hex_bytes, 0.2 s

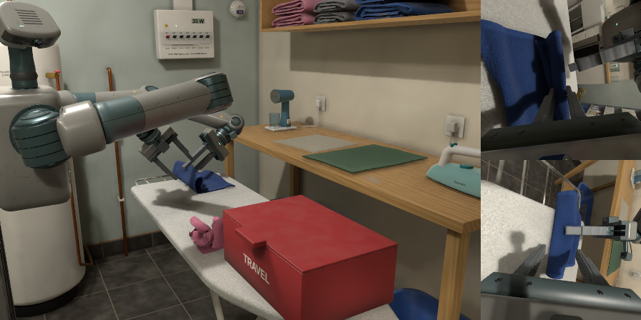R -213 412 1469, 48 75 46, 68 -65 35, 77. L -200 441 1543, -67 55 -50, -50 -83 -26, 28. Base. Camera 1369, 0 25 97, 100 2 0

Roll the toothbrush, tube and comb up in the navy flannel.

7FD80386389B7E68205BC7FB7C17E4828802802D05800800800
